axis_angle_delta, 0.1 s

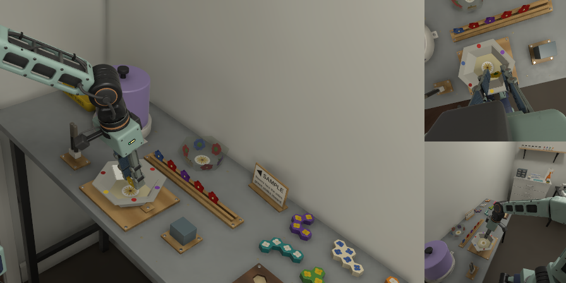R 374 -236 892, 27 -7 -96, -22 -98 1, 31. Base. Camera -395 -852 1724, 71 39 -59, 54 -83 11

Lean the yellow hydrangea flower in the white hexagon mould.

position: -1.7 2.9 -0.5; rotation: 0.09 -1.00 0.00 1.9; gripper: 3.1
base: 0.0 0.0 0.0
